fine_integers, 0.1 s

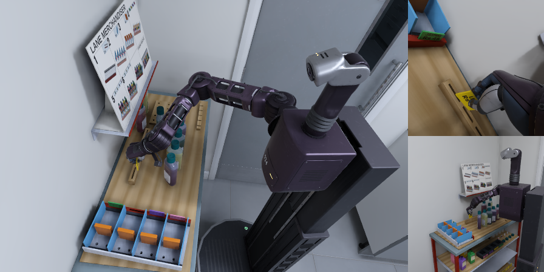R 558 -201 106, 0 -27 -96, 100 0 0, 0, tips 12 32 104, 20 43 105, 5 45 105, -9 35 47, -18 35 43. Base. Camera 447 432 954, -15 -66 -73, -99 10 12
55785,-20120,10551,20748,20790,-2820,0,1223,3174,10385,1959,4345,10534,524,4451,10511,-862,3516,4683,-1810,3508,4261,0,0,0

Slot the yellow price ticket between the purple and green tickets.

56080,-15892,10778,19598,21889,-2513,0,1365,4257,10002,1821,3725,10303,490,4046,10323,-835,3493,4700,-1772,3509,4249,-7,14,3
